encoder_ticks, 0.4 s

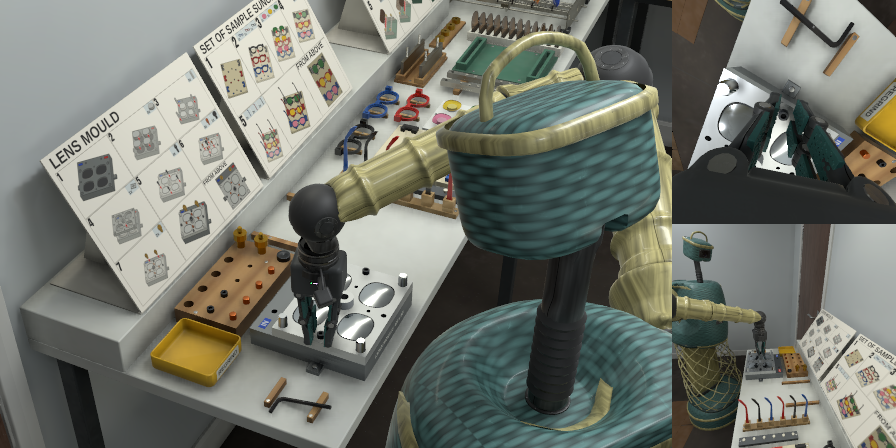R joints 110 33 67 120 -81 -72 -60, 619 -28 74, 0 0 -100, 62 78 0, 20. Torso joints 585. Base. Camera -404 477 1115, 72 -37 -59, -47 -88 -1
3304,2420,2807,3408,1123,1233,1370,20,585,0,0,2048

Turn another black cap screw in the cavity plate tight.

3278,2429,2837,3408,1110,1209,834,20,584,0,0,2048
